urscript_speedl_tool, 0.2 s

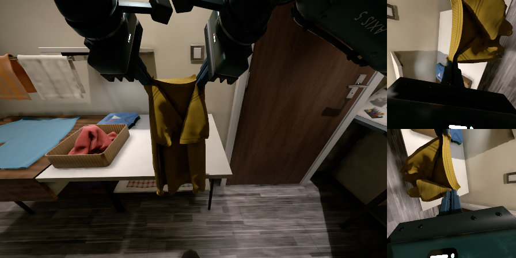R 20 59 325, -34 67 66, -6 -72 69, 3. L -115 57 324, 8 69 72, -6 73 -69, 3. Base. Head -1 31. Camera 428, 0 52 85, 100 0 0

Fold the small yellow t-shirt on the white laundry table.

speedl(in_tool([-0.067, 0.006, 0.073, 0.04, 0.01, 0.02]), a=5) # right
rq_move(253) # right
speedl(in_tool([0.024, -0.005, 0.093, -0.05, 0.03, -0.03]), a=5) # left
rq_move(254) # left
set_base([0.000, 0.000, 0.00])
set_head([0.00, 0.00])
